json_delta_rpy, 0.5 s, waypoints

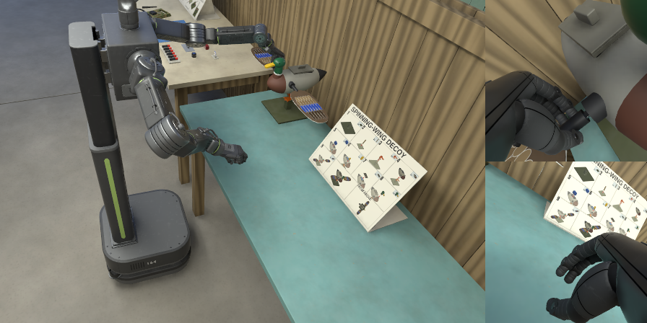R 365 -329 902, 27 9 -96, 95 -20 25, 26, tips 13 20 105, 20 58 105, 6 58 106, -9 34 55, -18 33 49. L 732 167 992, 1 -6 -100, -100 -4 -1, 12, tips 12 -27 105, 20 -52 105, 5 -52 106, -9 -36 47, -18 -35 43. Base. Camera -42 -1338 1888, 29 68 -67, 94 -33 8

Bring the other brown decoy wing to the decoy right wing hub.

{"right": {"position": {"x": 0.1, "y": -0.2, "z": -0.1}, "thumb": {"thumb_x": 0.0, "thumb_y": 0.1, "thumb_z": 0.0}, "index": {"index_x": 0.0, "index_y": -0.5, "index_z": 0.0}, "middle": {"middle_x": 0.0, "middle_y": -0.3, "middle_z": 0.0}, "ring": {"ring_x": 0.0, "ring_y": 0.0, "ring_z": 0.1}, "little": {"little_x": -0.1, "little_y": 0.2, "little_z": -0.6}}, "left": {"position": {"x": -0.6, "y": -0.9, "z": 0.2}, "grip": 0.33, "thumb": {"thumb_x": 0.8, "thumb_y": 7.1, "thumb_z": 0.0}, "index": {"index_x": 0.2, "index_y": -7.1, "index_z": 0.1}, "middle": {"middle_x": 0.0, "middle_y": -7.8, "middle_z": 0.0}, "ring": {"ring_x": 0.0, "ring_y": 0.0, "ring_z": 3.0}, "little": {"little_x": 1.0, "little_y": 2.0, "little_z": 2.0}}, "base": {"forward": 0.1, "left": 0.1, "turn_left": 0.0}}
